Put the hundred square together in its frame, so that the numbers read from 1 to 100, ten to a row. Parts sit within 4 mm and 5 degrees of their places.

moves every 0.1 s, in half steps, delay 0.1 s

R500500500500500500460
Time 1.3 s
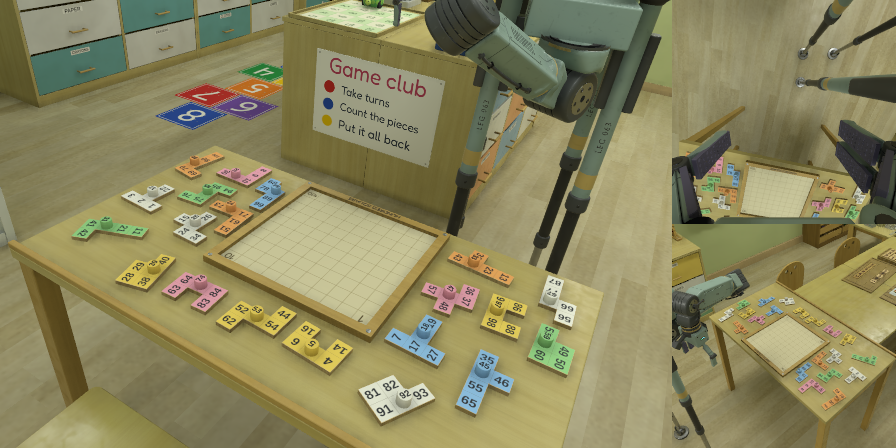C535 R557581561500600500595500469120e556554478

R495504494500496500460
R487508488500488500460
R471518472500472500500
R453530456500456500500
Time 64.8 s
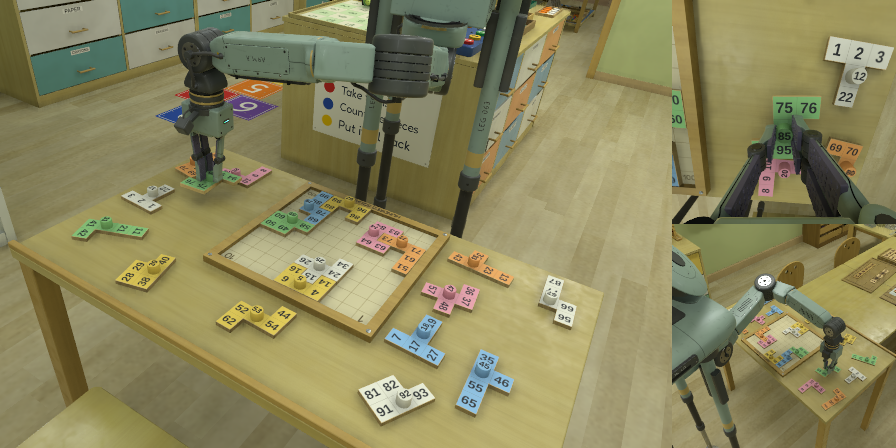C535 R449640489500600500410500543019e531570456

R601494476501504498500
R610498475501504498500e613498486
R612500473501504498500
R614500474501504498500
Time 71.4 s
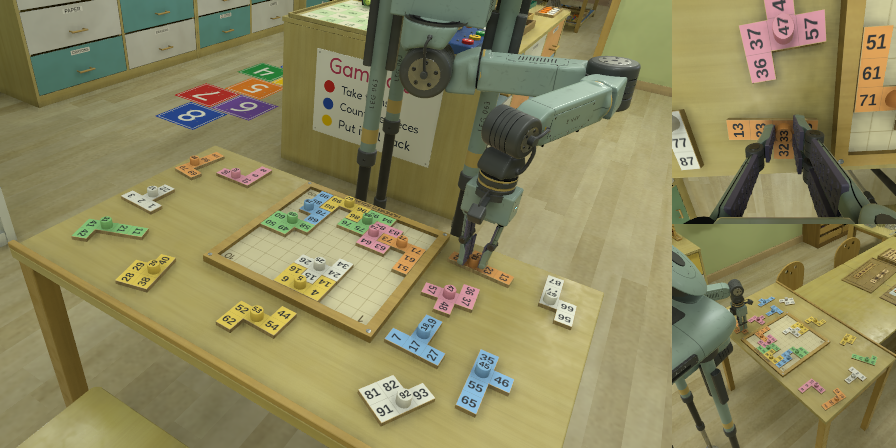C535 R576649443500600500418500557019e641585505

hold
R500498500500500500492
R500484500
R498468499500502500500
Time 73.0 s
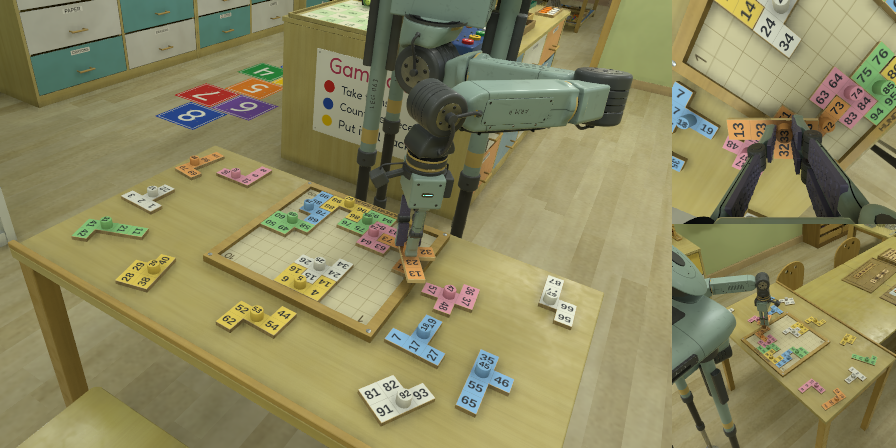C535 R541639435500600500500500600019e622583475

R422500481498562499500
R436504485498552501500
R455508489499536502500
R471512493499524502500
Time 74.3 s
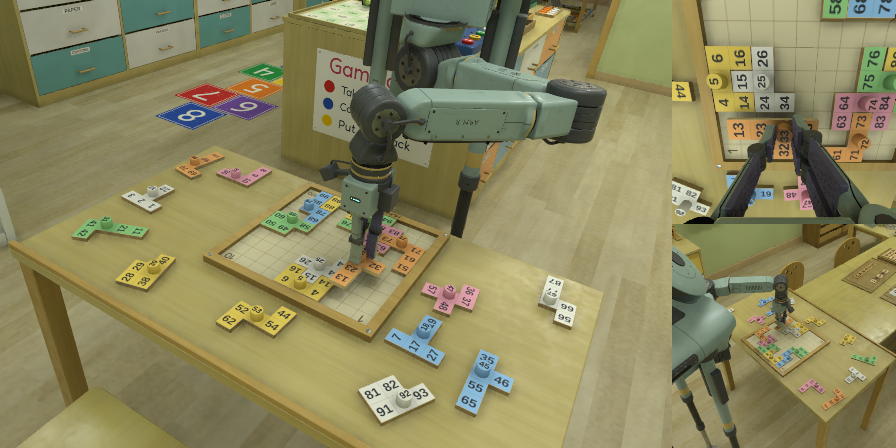C535 R521641430500600500552500586019e606585462

R498532499
R498524499
R500516500
R499514502
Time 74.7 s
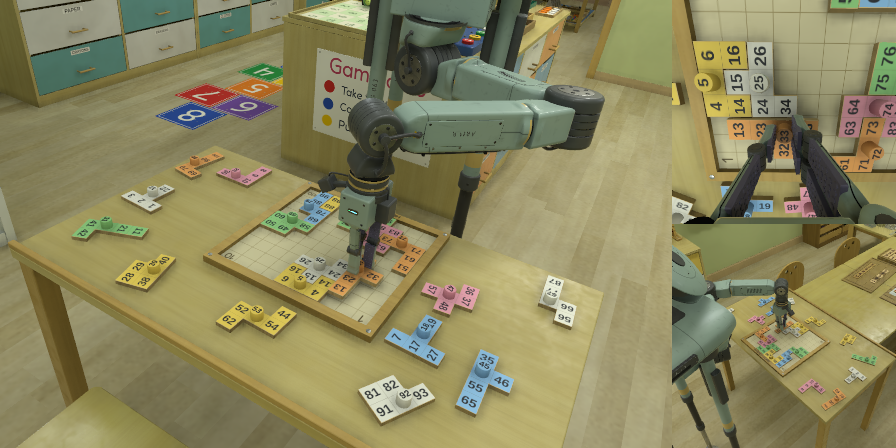C535 R521647430500600500552500586019e606588462

hold
hold
R498502499500500500521
hold
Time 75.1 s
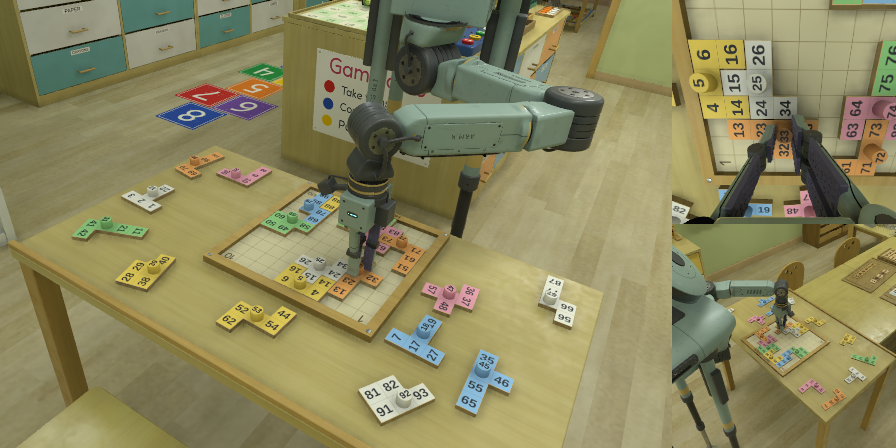C535 R521648430500600500552500586019e606588462

hold
hold
hold
hold
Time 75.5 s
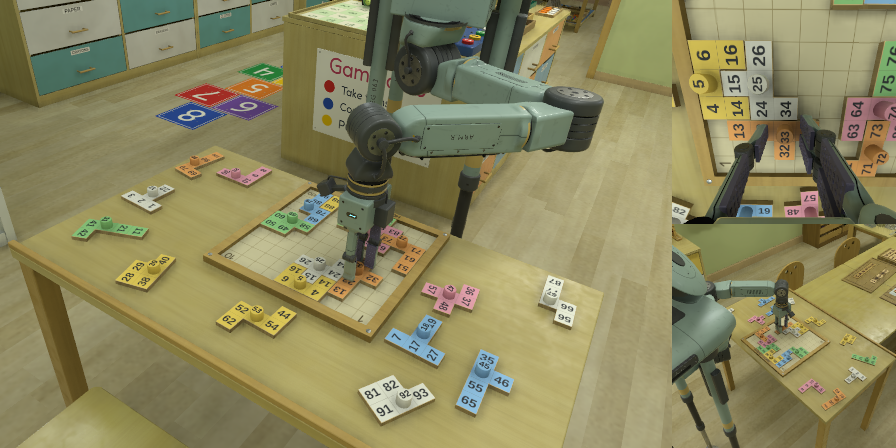C535 R521648430500600500552500586040e606588462

R500498500
R500488500
R502476501
R507472492500506500500
R516474480500514500500
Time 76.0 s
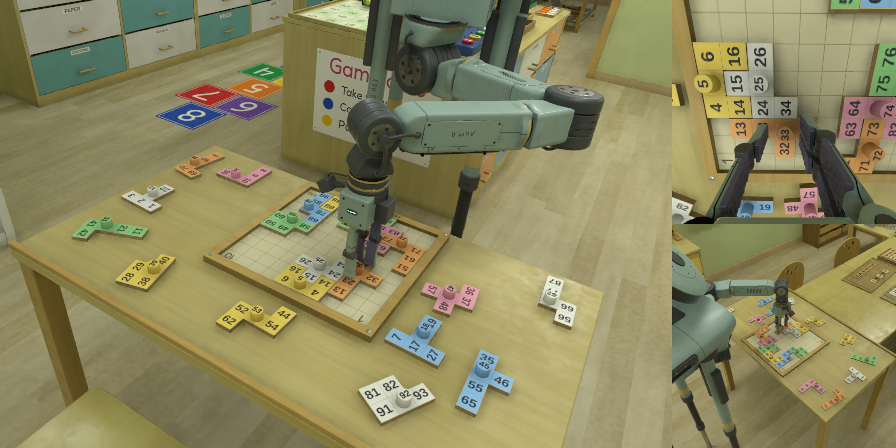C535 R521645430500600500552500585040e606586462

R531484459500528500500
R542494444500540500500
R552500430500550500500
R558502424500554500500
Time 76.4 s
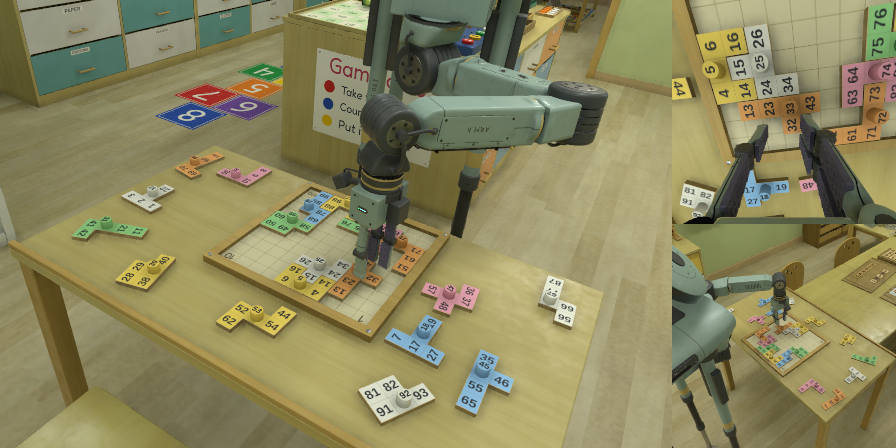C535 R526642423500600500566500575040e607586463

R562502420500556500500
R559500422500556500500
R552500430498552499500
R545504440498544499500
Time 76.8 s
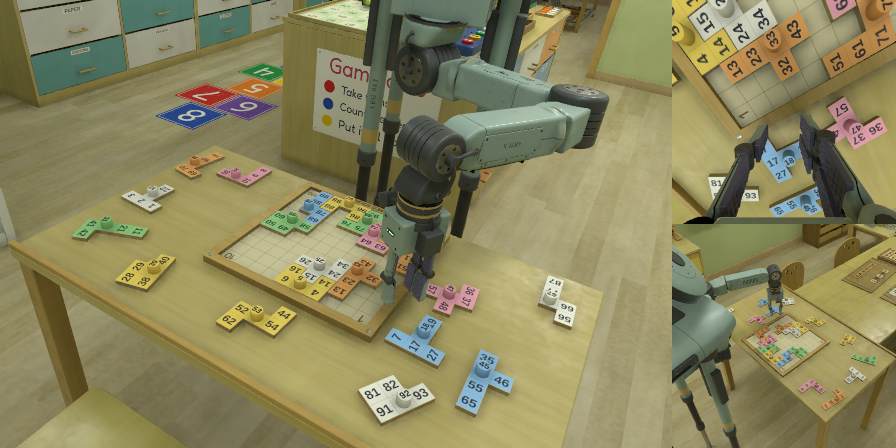C535 R540642405499600501592500540040e608588464

R532508457498532499500
R519512472498520499500
R508512488498510499500
R503510497
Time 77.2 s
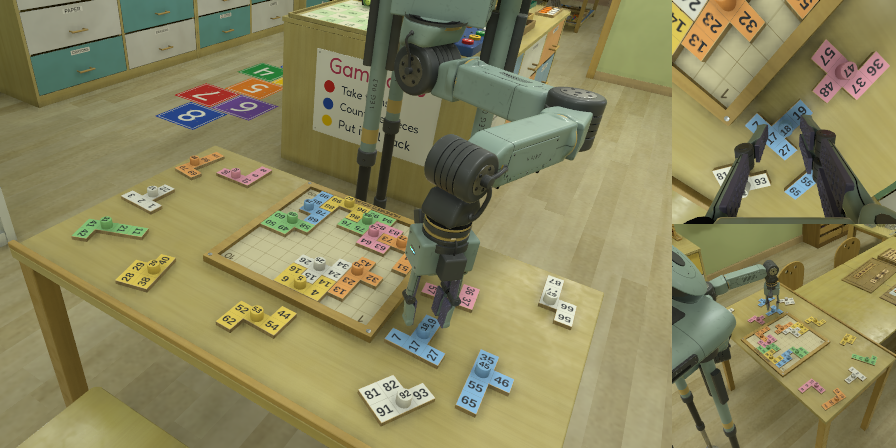C535 R546644397500600500598500520040e607589463

R500506500
hold
hold
hold
hold
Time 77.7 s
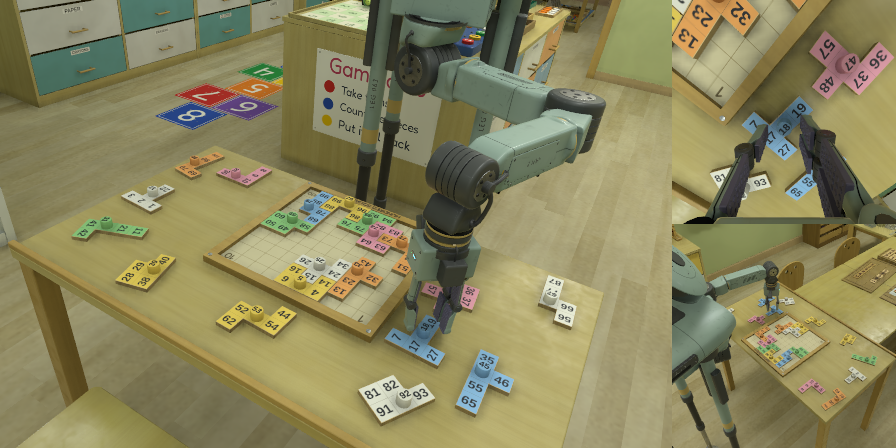C535 R546645397500600500598500520040e607589463

R500516500500498500473
R502530501500496500500
R502526501
hold
R500500500
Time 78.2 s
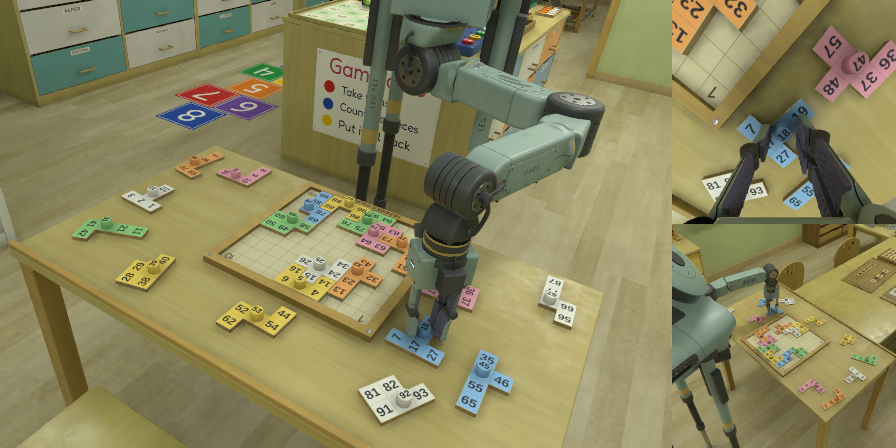C535 R546649397500600500598500521023e608591463

hold
hold
R500498500500500500492
R500486500
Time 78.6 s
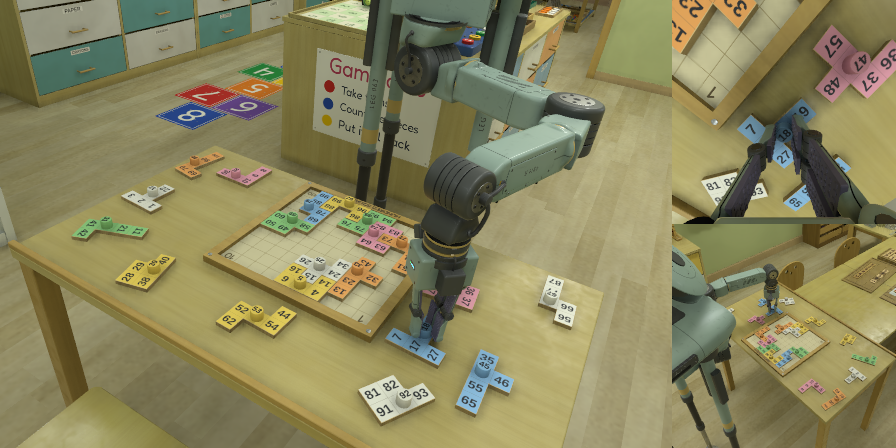C535 R546649397500600500598500521019e608591463

R498468499500498500504
R490454505500492500500e493482496
R477452514500484500500e491480495
R456466529501470498500e486486492
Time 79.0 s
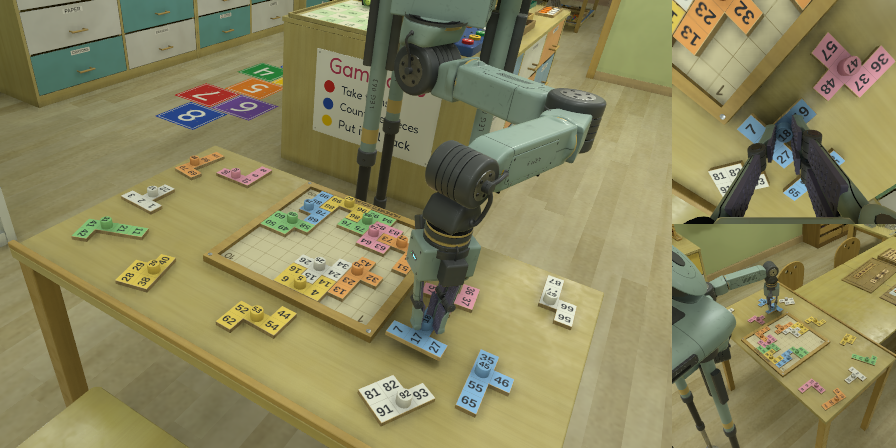C535 R546643397500600500597500524018e607589463

R436480539501456498500e479488487
R420494549500446500500
R415498552499440502500
R410500556501436502500
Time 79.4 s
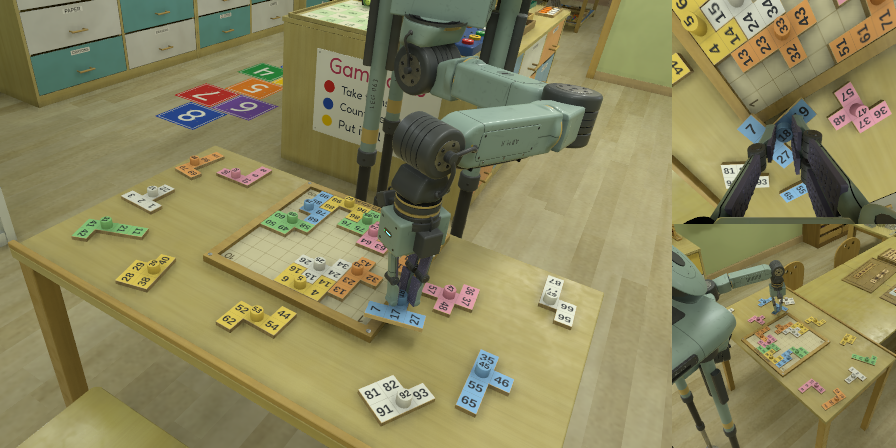C535 R534639404501600500587500550018e604586461

R410500556502436501500
R411500555500436500500
R410500556500436500500
R411500555500436500500
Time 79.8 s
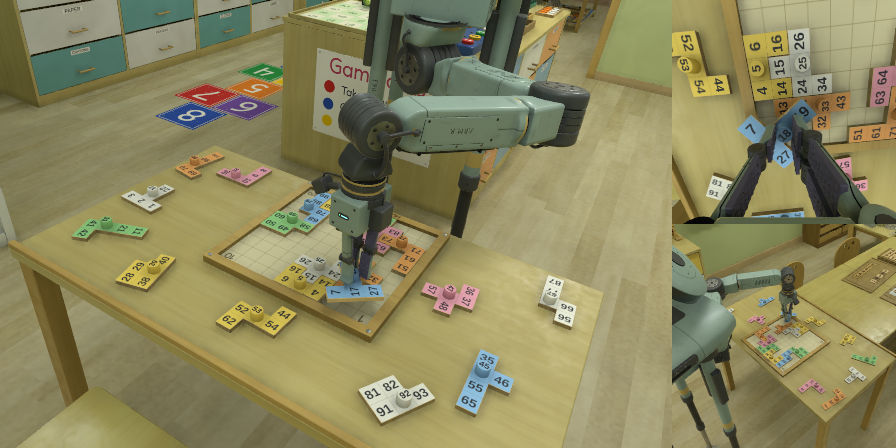C535 R513639418501600500551500586018e593584456

R412500555500438500500
R412500555499438502500
R411500555499436502500
R419500549501442502500
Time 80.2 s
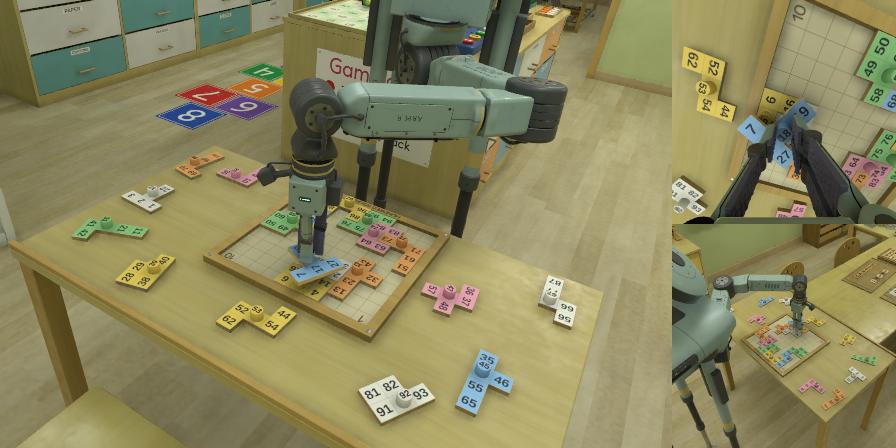C535 R497639428501600500515500599018e584582453

R436502539502452501500
R453508530500466500500
R472512517500480500500
R487510509499490502500
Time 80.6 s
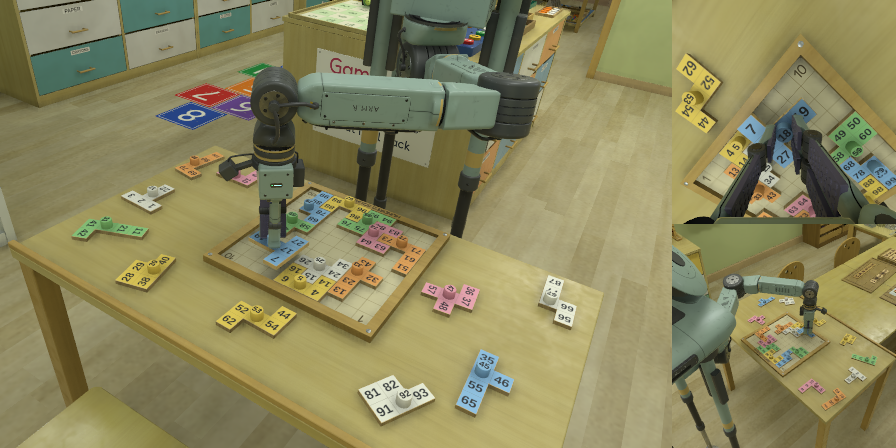C535 R483639437501600500481500598018e572580450

hold
hold
hold
hold
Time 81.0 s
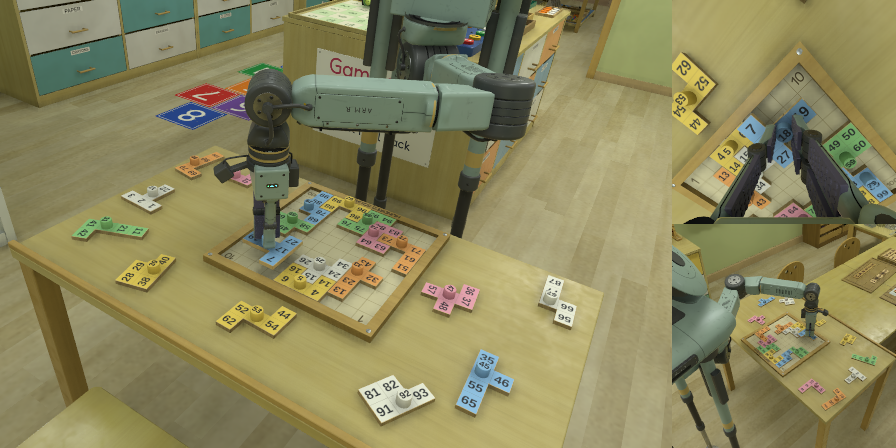C535 R482641438500600500476500597018e571580450

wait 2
R500514500
R501528498500498500500
R500532500
R500522500
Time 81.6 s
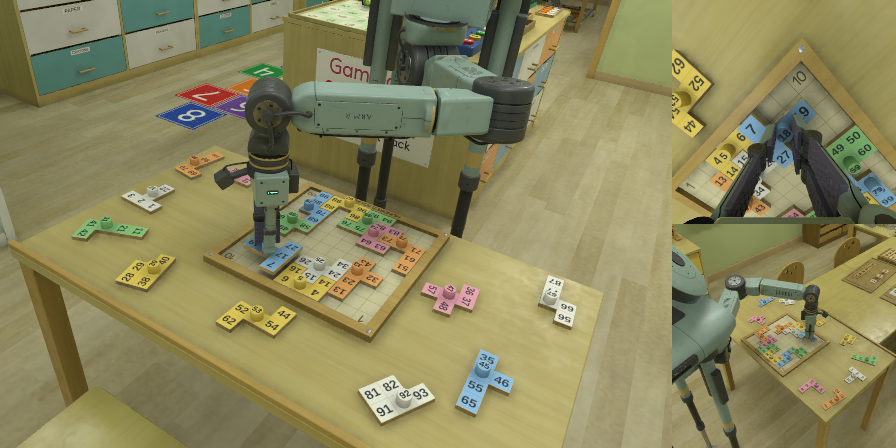C535 R482644437500600500476500597018e571582450

R501516498
R501514496
R501510498
hold
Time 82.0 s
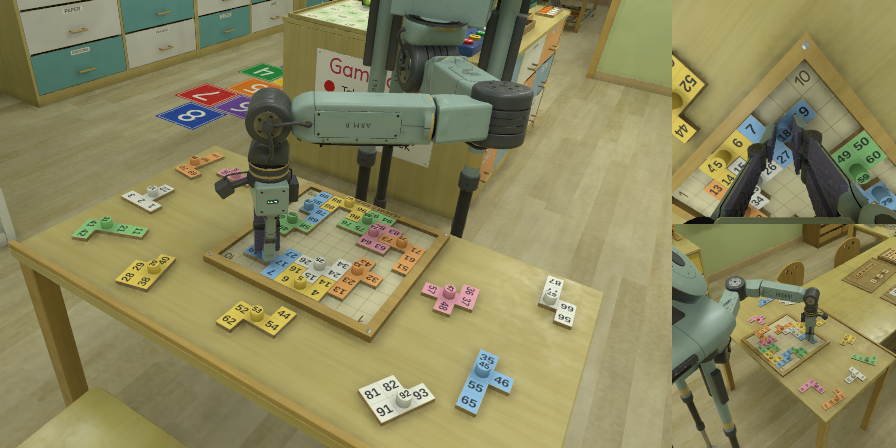C535 R482648437500600500476500597018e571584450

R500502500
hold
R500502500500500500521
hold
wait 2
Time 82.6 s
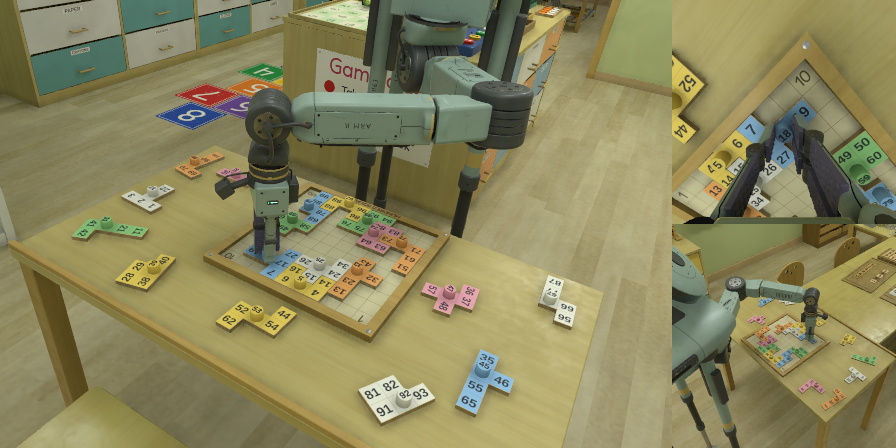C535 R482648437500600500476500597024e571584450

hold
hold
R500498500
R500488500e498502499
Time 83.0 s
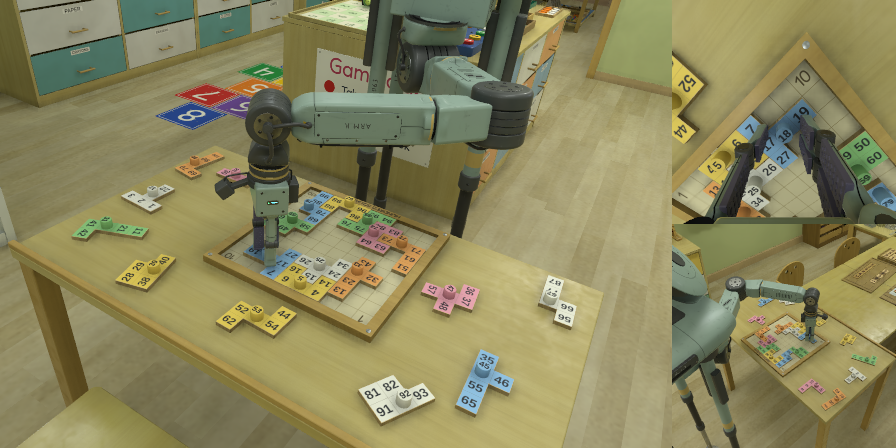C535 R482648437500600500476500597040e571584450

R498476499
R487472496500502500500
R471474491500506500500
R446486486501510498500
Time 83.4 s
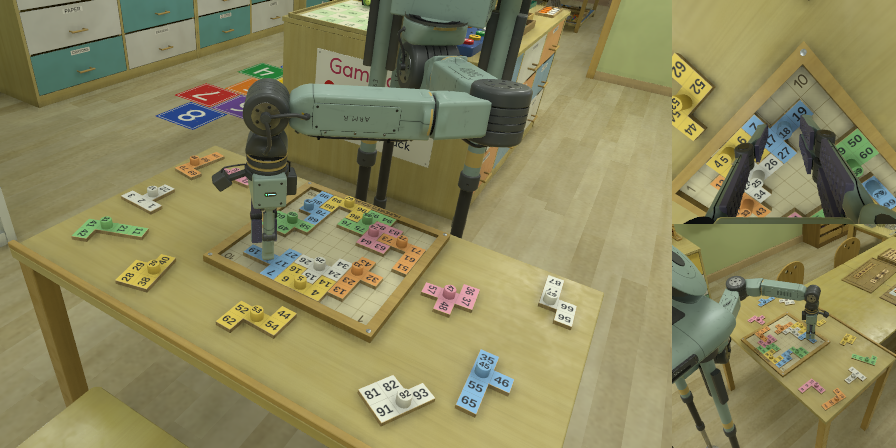C535 R480643437500600500477500597040e571583450

R420496480501512498500
R399500474500516500500
R392500472499518502500
R388500470499518502500
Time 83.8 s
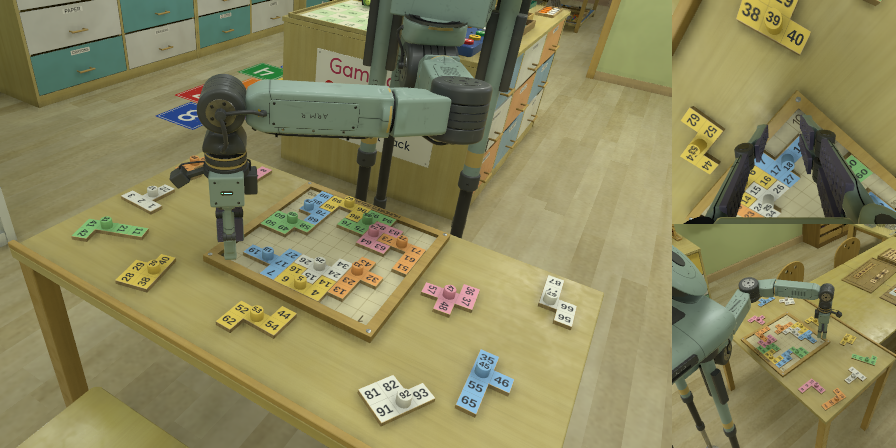C535 R460642431500600501488499599040e549583449

R392502472498518501500
R401502474498516501500
R417504477498514501500
R440506484498510501500
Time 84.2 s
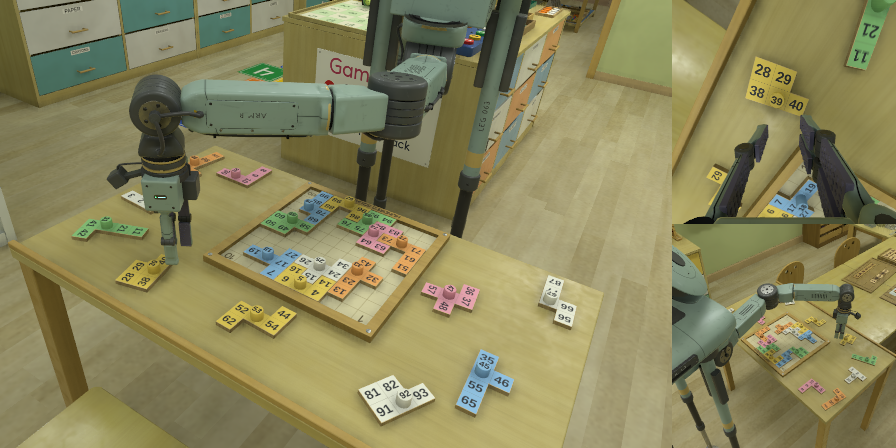C535 R442642427501600501498499600040e530584453

R463512491498506501500
R483512493
R495510496
R498506499
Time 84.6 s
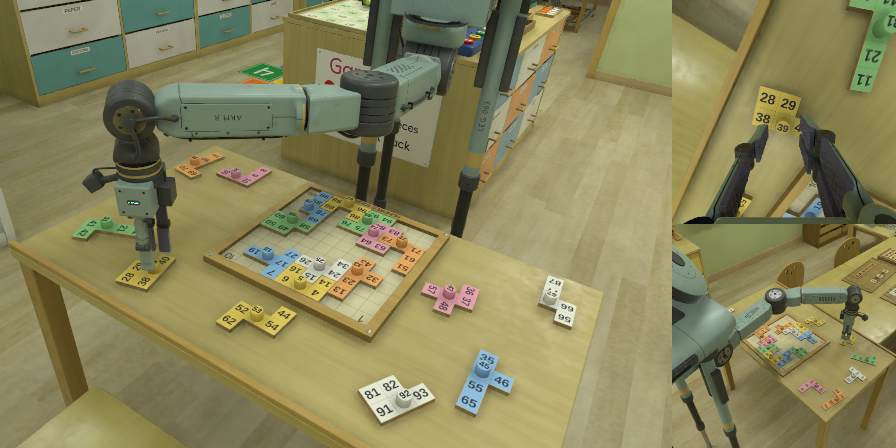C535 R435644425500600500502500600040e520586457

hold
hold
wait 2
R501516498500502500473
R501532498500504500500
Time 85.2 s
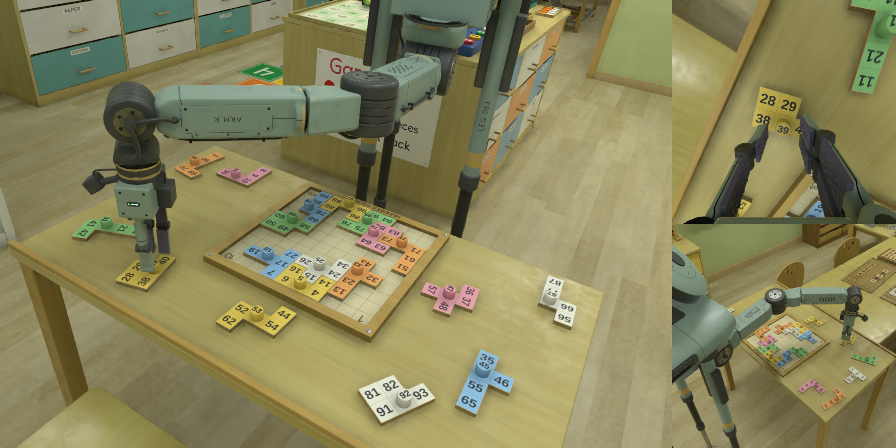C535 R435645425500600500502500600040e520586457

R501528498
hold
hold
hold
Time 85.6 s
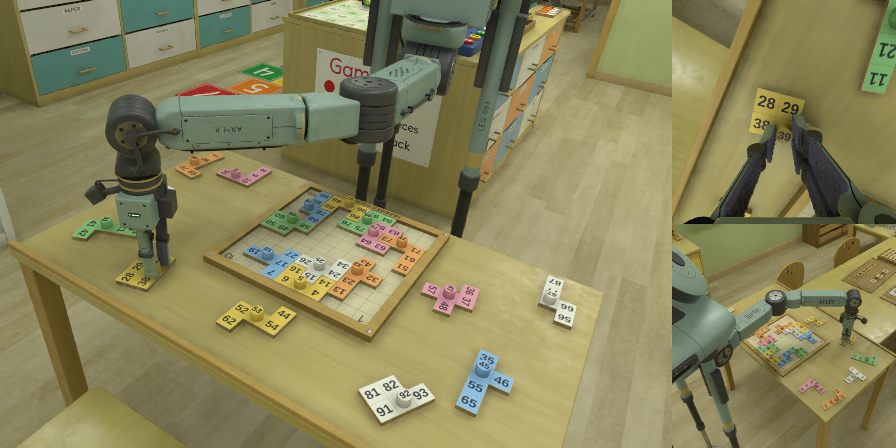C535 R435649425500600500503500600019e520588457

hold
R500496500500500500493
R500484500500500500504
R502468501
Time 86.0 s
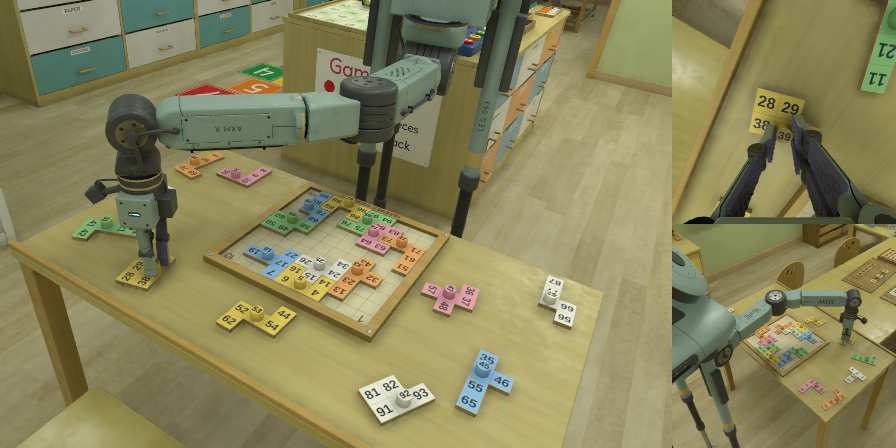C535 R435649425500600500503500600018e520588457

R510456507500492500500
R523452515500482500500
R546464528500464500500
R566480539500448500500
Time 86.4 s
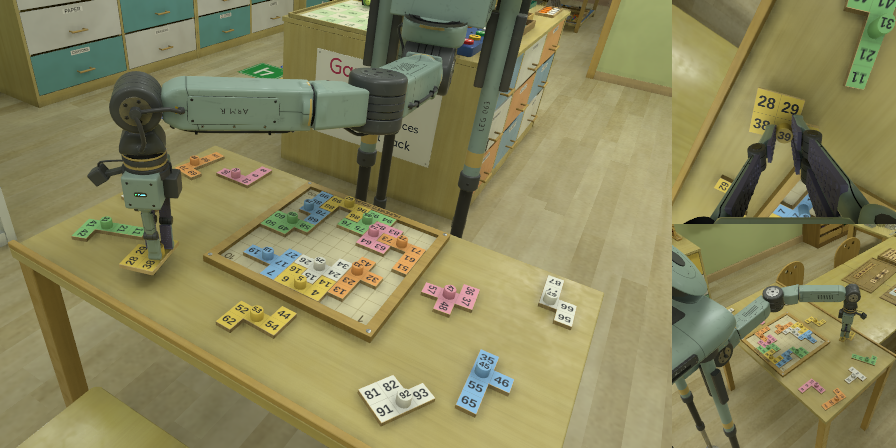C535 R440639428500600499490501600018e527583454

R582494548502436499500
R588498554502430499500
R593500557502426499500
R593502557502426499500
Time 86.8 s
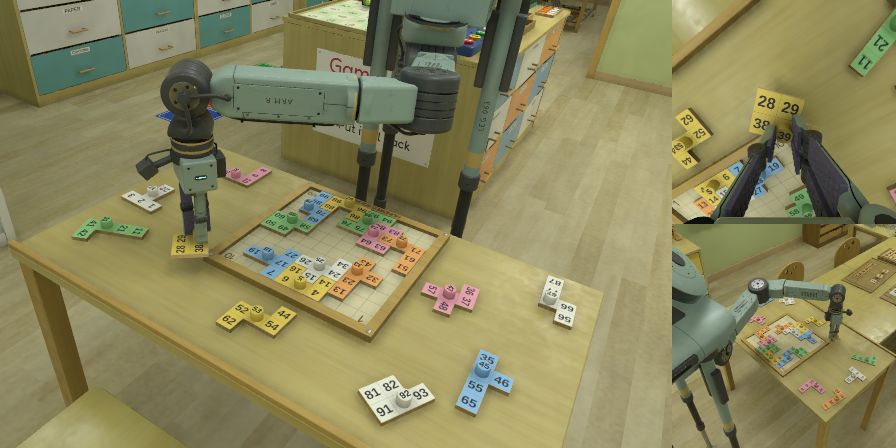C535 R455638437500600499451501587018e542580451

R590500556502426499500e592490499
R590500556502428499500
R581502549502434499500
R569504542502444499500
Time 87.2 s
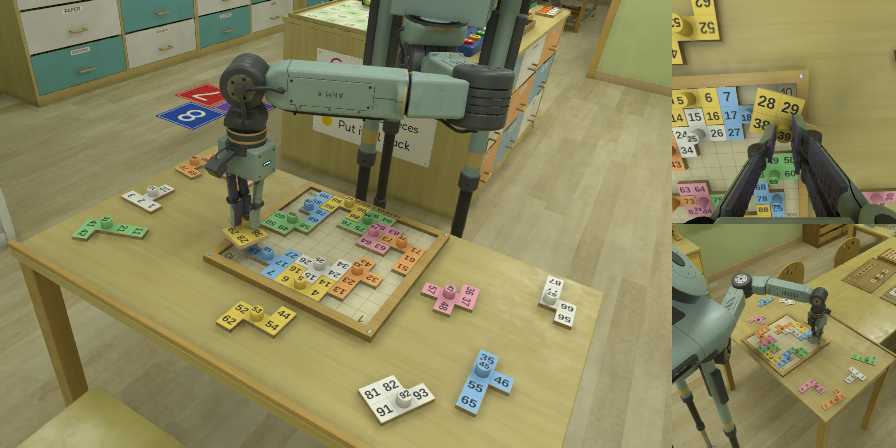C535 R474639448500600499415500552018e562577450

R549508531502460499500
R530512519500476500500
R512510508500488500500
hold
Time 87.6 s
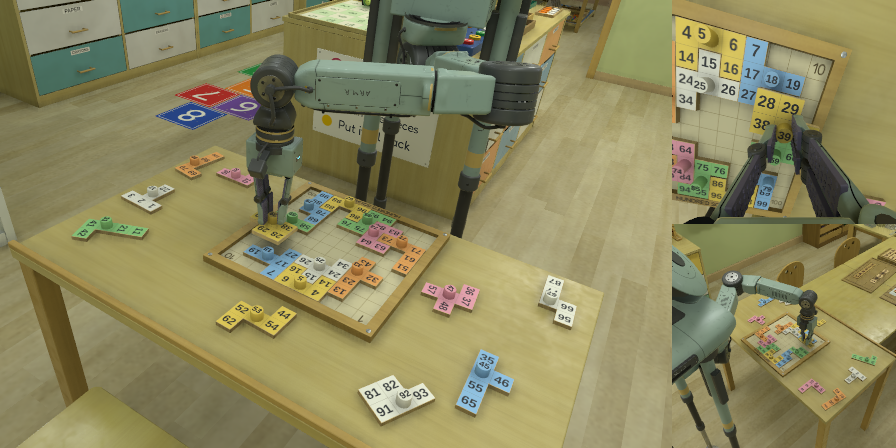C535 R483641454500600499404500528018e573575452

hold
hold
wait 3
R500516500
R500532500
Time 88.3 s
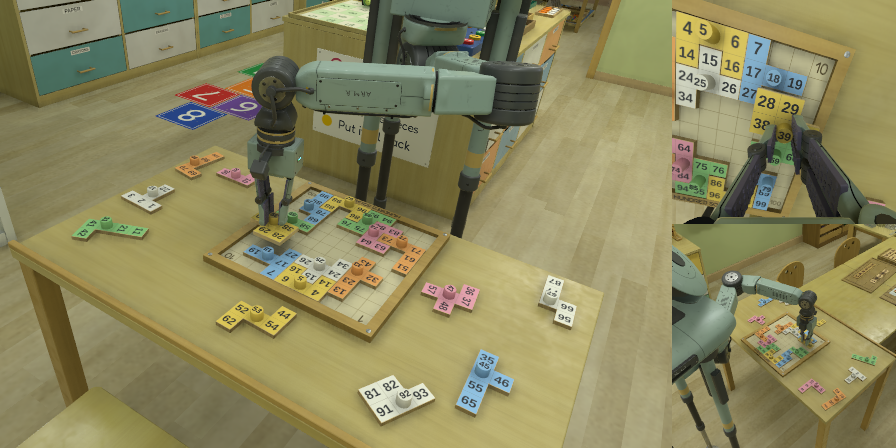C535 R483641454500600500404500528018e573575452

R500534500
R500524500
R499516502
R499514502
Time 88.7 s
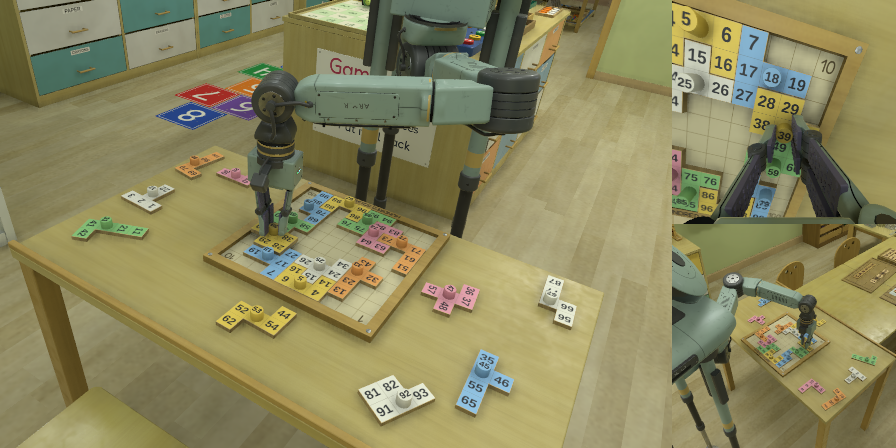C535 R483647454500600500404500528018e573578451

hold
hold
R500502500500500500521
hold
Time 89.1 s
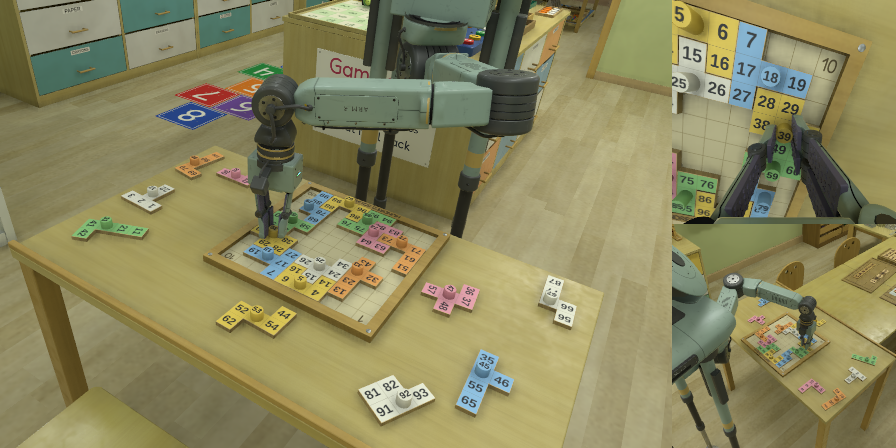C535 R483648454500600500404500528018e573579451

hold
hold
hold
hold
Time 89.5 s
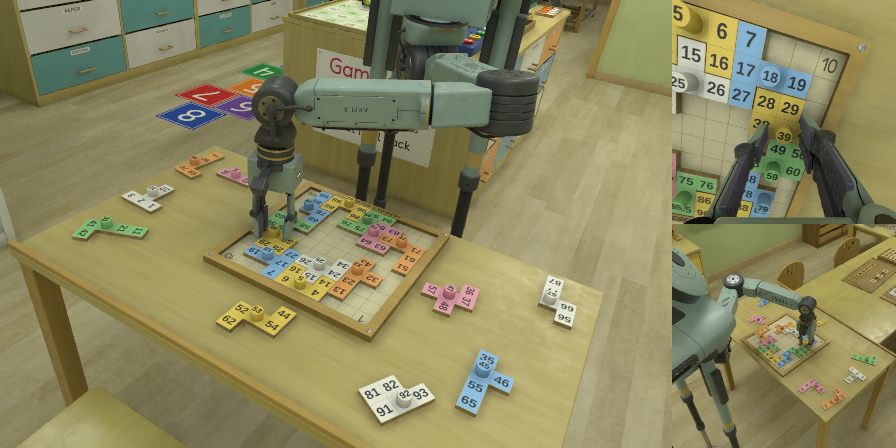C535 R483648454500600500404500528040e573579451

R500498500
R500488500
R498476499
R488470505500502500500
R473472513500504500500
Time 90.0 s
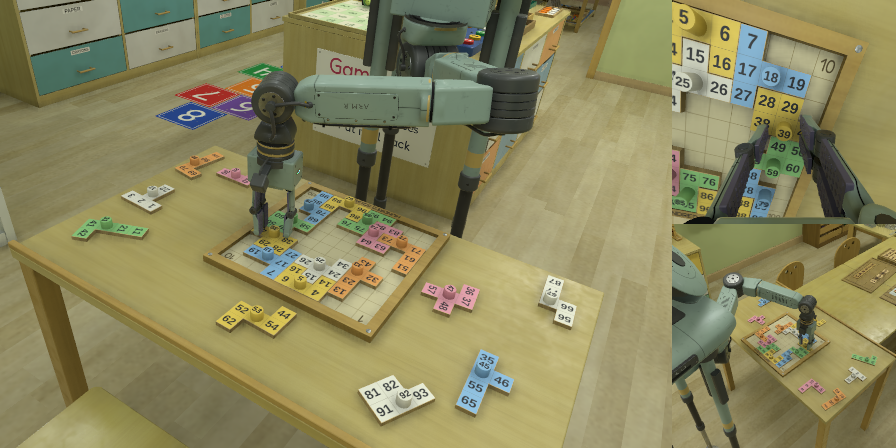C535 R483645454500600500404500528040e572577451

R449484524500508500500
R425494534500510500500
R408500543500512500500
R401500545500512500500
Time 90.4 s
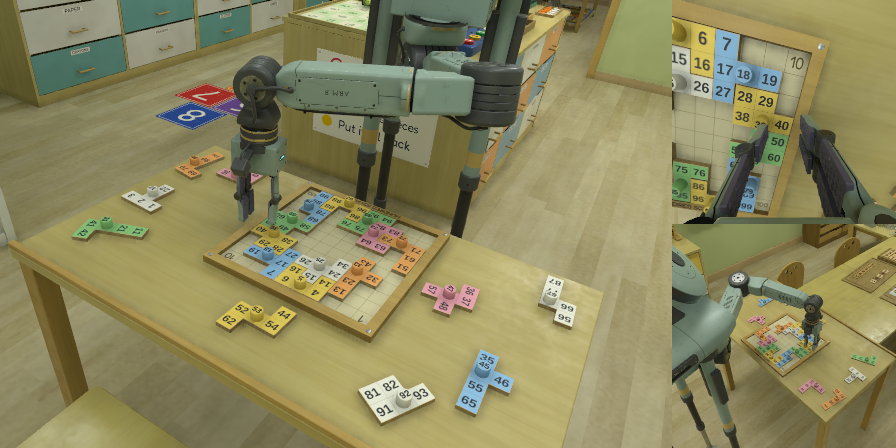C535 R471642460500600500406500533040e558576450

R396500548500514500500
R396500548500514500500e392512511
R393500549500514500500
R396500546499514502500
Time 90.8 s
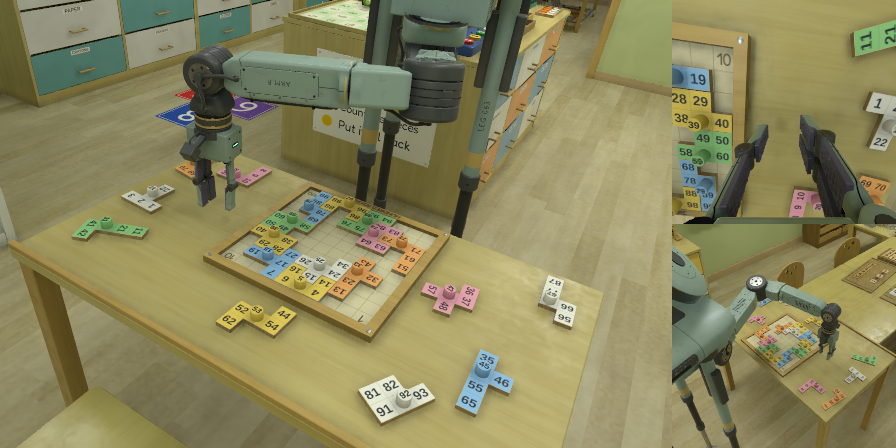C535 R450642470501600500410501543040e535577453

R398500549499514502500
R400500547499514502500
R408502543499512502500
R421504535499510502500
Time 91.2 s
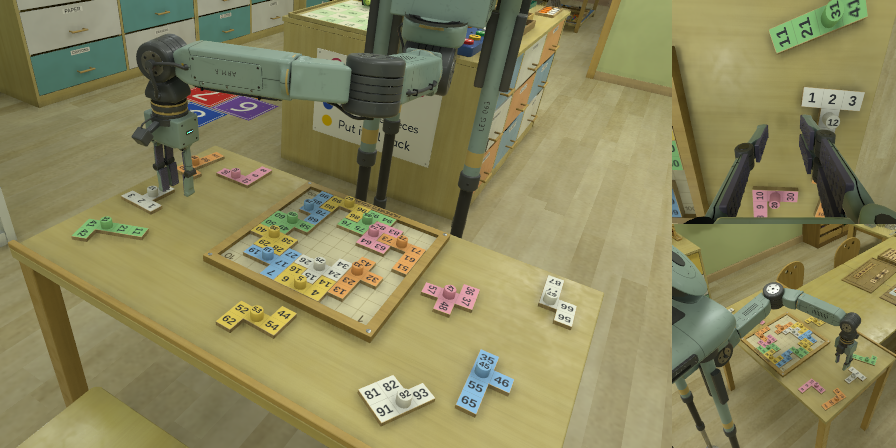C535 R431642479501600500414501550040e519579459

R445508523499508502500
R464512514
R484512506499502502500
R495510503
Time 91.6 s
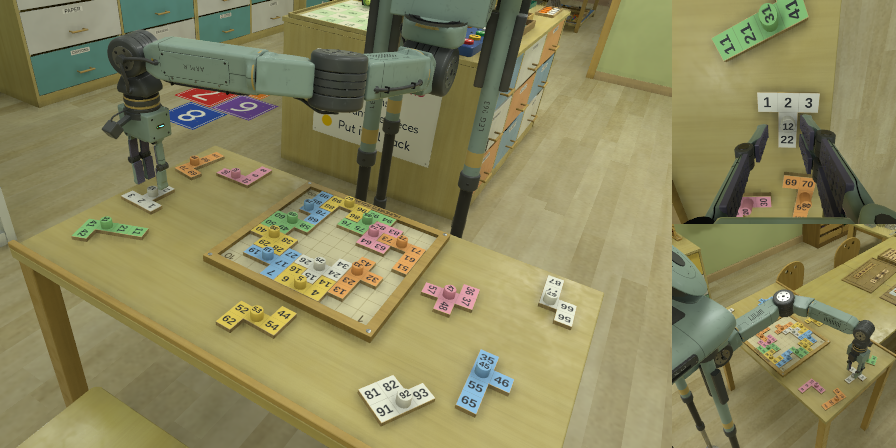C535 R419643485501600500417501555040e507580465

hold
R502502499
hold
hold
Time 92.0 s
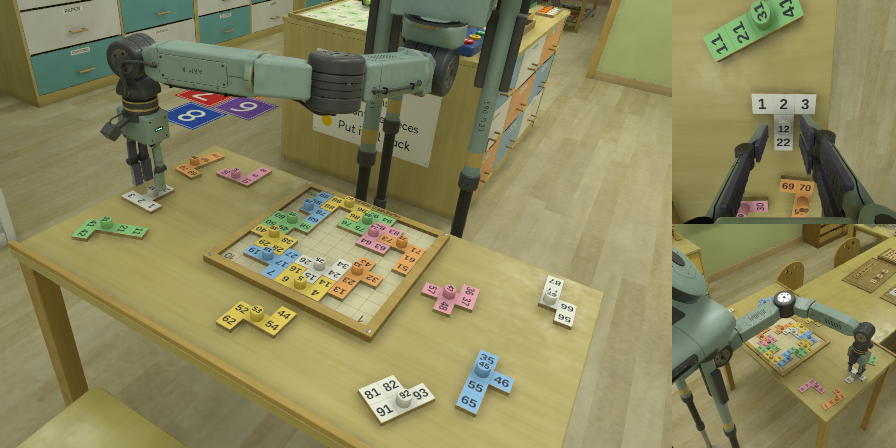C535 R418645485500600500417500556040e506581465

hold
R500518500500500500473
R501532498
R501528498
hold
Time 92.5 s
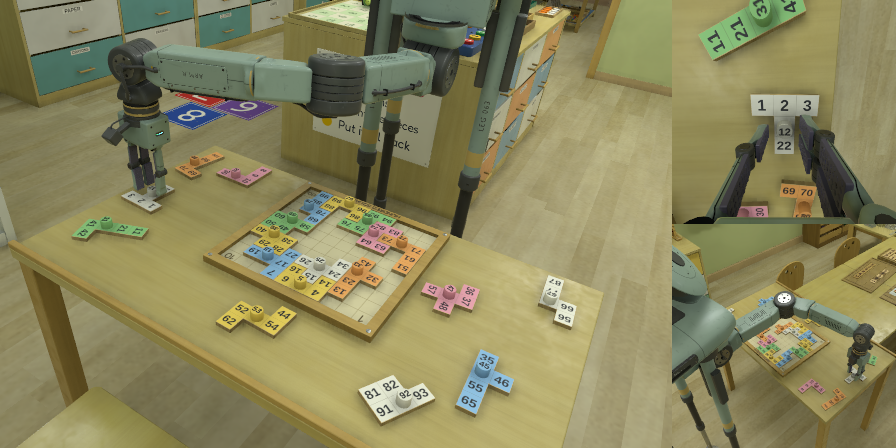C535 R418648485500600500417500556036e506583465

hold
hold
hold
R500498500500500500492
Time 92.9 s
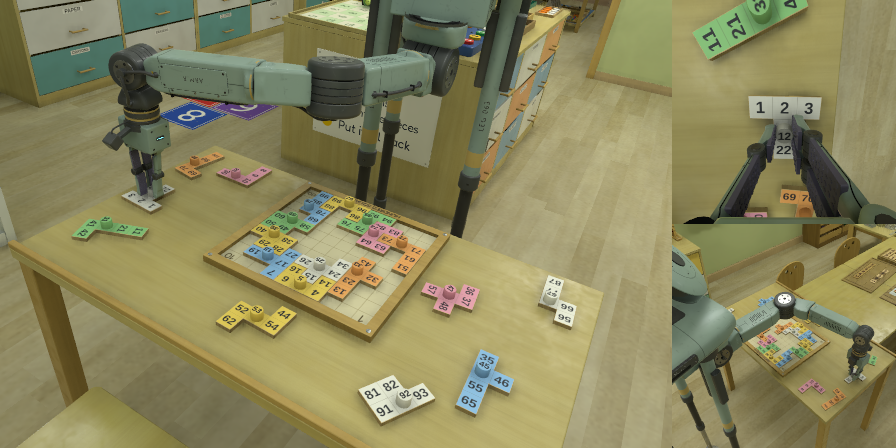C535 R418649485500600500417500556019e506583465

R500484500
R502468501
R510454495
R522452484
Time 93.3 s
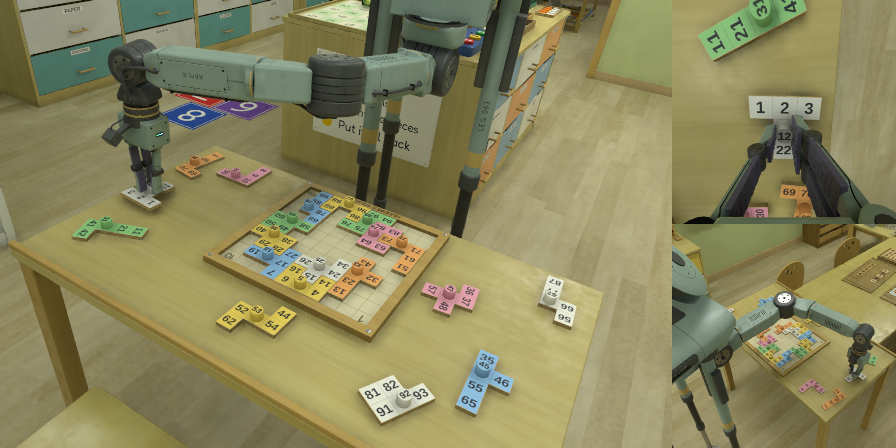C535 R418646485500600500417500556019e506582465

R545466468
R563482456
R581494445
R587498440
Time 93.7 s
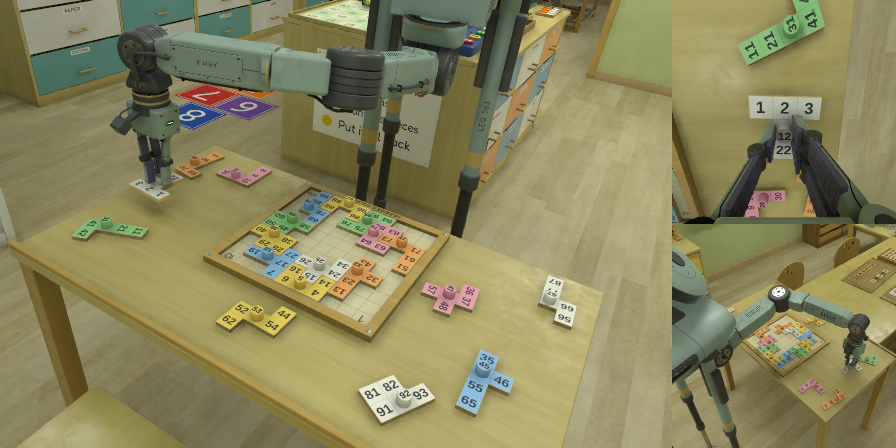C535 R429639477500600500417500556019e520577458

R589500441501498498500
R591500440e595504470
R591500440
R589500439
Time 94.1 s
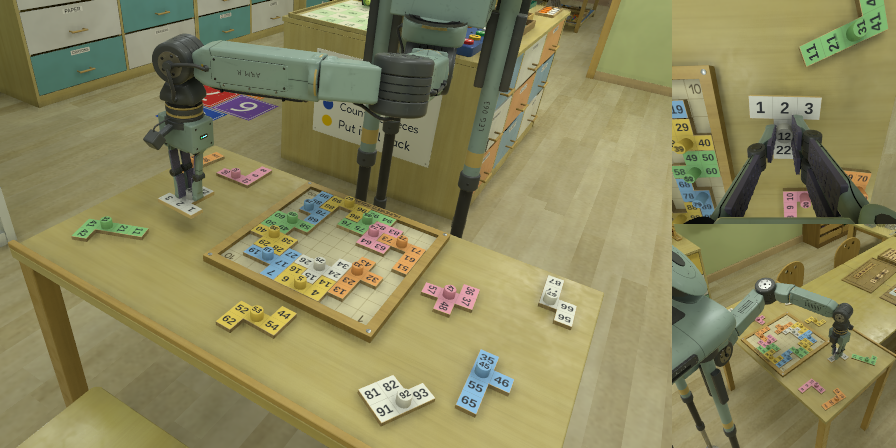C535 R447639465500600500416500555019e539577452

R587500440500498500500
R589500439
R592500438
R587500439
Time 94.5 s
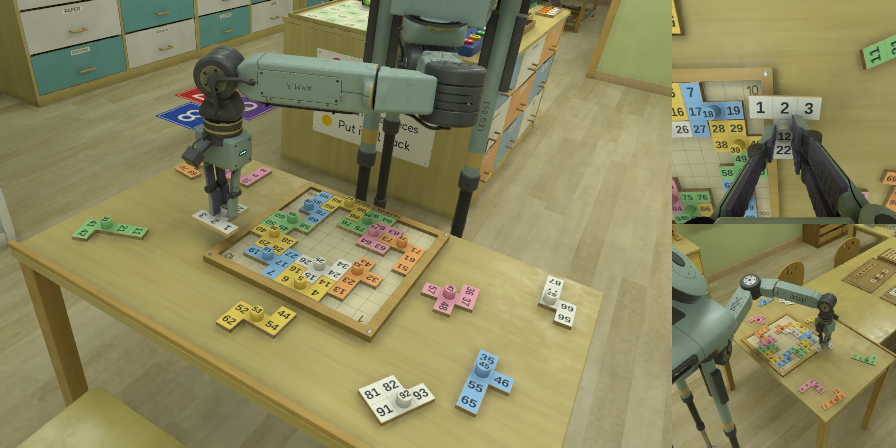C535 R465639452499600500416499554019e558577450

R590500437501498498500
R589500439
R591500440
R589500441
